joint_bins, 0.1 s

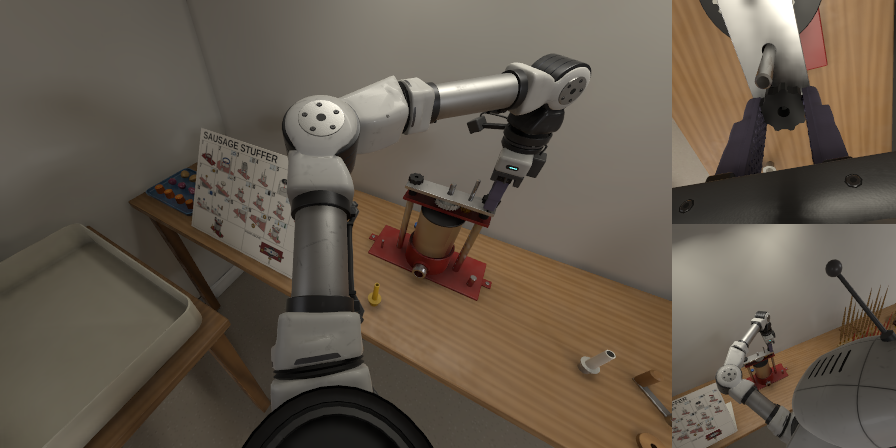R joints -10 113 88 85 67 94 -135, 692 -316 253, 0 0 -100, 85 -52 0, 29. Torso joints 600. Base. Camera 252 1 614, 71 1 -71, 1 -100 0

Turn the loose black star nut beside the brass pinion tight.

128 125 124 128 131 131 169 0 128 128 128 128
